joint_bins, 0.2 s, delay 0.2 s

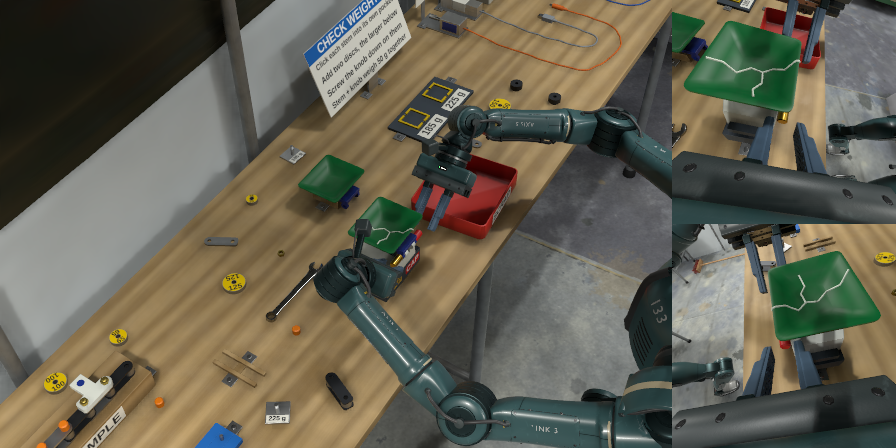R joints 82 39 -68 77 -64 69 -48, 573 -97 121, 10 76 -64, 99 -14 -1, 26. L joints 73 11 -36 51 -90 96 -64, 591 33 114, -12 -76 -64, -99 14 1, 26. Torso joints 260. Base. Camera 148 1003 1395, 33 -59 -73, -90 -44 -6

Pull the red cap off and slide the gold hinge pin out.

128 126 127 127 127 127 129 60 127 127 127 130 128 127 130 60 128 128 128 128
